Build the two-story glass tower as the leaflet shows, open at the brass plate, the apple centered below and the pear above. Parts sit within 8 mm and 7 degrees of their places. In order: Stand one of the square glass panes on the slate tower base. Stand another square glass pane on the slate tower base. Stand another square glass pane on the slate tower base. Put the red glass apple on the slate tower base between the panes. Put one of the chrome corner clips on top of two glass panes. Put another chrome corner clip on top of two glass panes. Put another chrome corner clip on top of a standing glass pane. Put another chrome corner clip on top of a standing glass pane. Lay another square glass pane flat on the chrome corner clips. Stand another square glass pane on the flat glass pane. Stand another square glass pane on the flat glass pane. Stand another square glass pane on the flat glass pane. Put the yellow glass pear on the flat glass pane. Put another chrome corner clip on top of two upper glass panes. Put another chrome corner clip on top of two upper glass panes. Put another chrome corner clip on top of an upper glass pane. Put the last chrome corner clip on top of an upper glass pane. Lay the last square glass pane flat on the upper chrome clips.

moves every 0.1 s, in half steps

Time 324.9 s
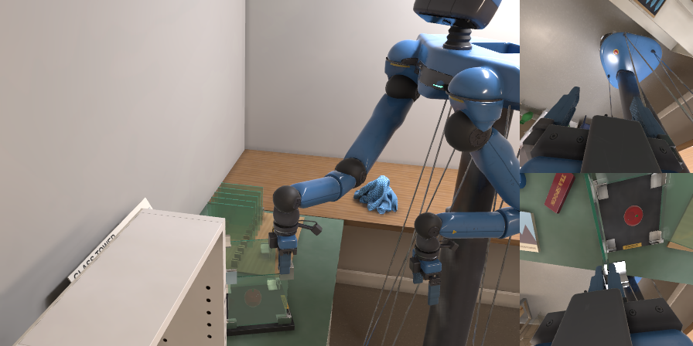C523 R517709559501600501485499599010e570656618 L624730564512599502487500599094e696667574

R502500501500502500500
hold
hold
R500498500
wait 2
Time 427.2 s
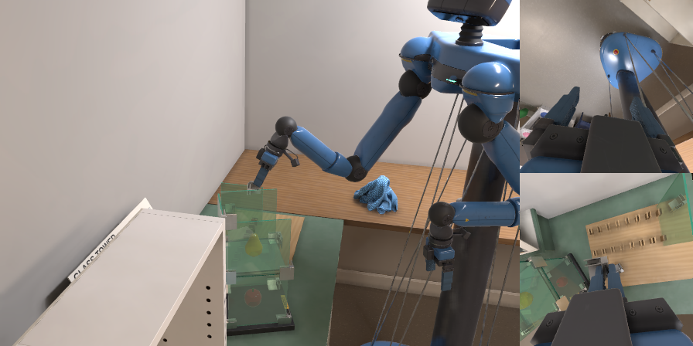C523 R495686659459591496524515596010e585678678 L639730581512599502487500599094e711667592

R465430422499502504500
R464428423
R465426424502500504500
R464426426503500505500
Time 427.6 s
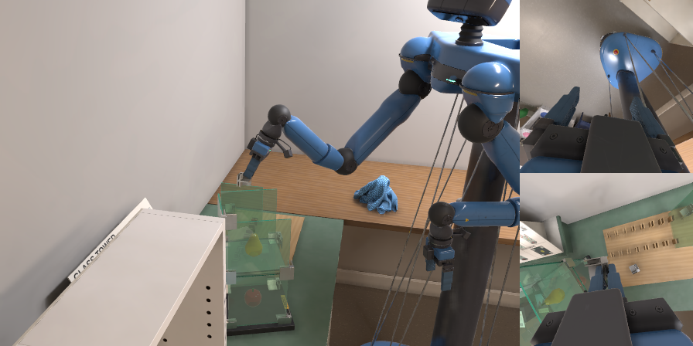C523 R487670642457590497524515596010e574667668 L639730581512599502487500599094e711666592

R463424428506498505500
R460424428508496506500
R456430427509490505500
R454436423510484503500
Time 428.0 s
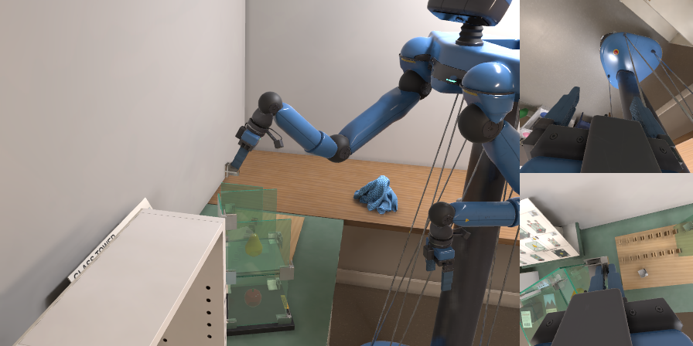C523 R477654626454589501519509598010e564650656 L639730581512599502487500599094e711667592

R460454415512474501500
R469474410511464499500
R484496414509462495500
R496516424506464492500
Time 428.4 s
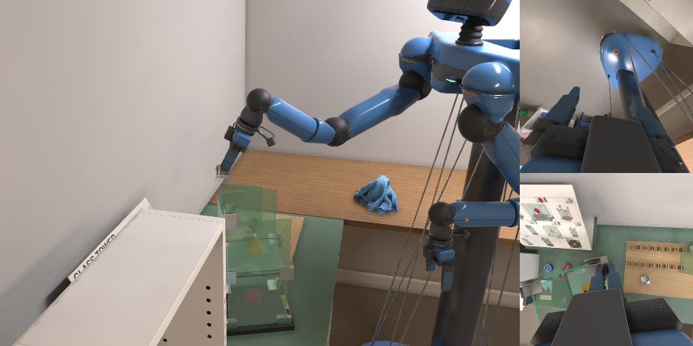C523 R471650606458590497494500600010e559632646 L639730581512599502487500599094e711666592

R503532451502474494500
R503538477500486497500
R501528493
hold
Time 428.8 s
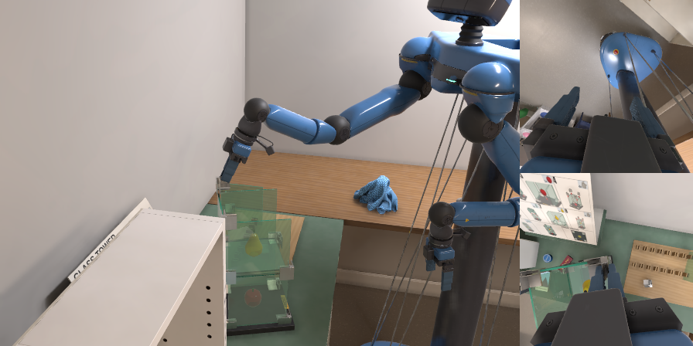C523 R471657601460591494484500599010e559629644 L639730581512599502487500599094e711667592

hold
hold
R503500500
R503502500
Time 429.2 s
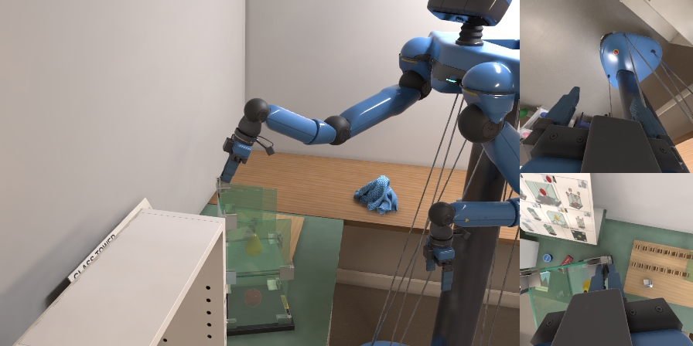C523 R472657601460591494484500599010e559630644 L639730581512599502487500599094e711667592

R503504500500500503500
R501506498
R500508500
R502506501
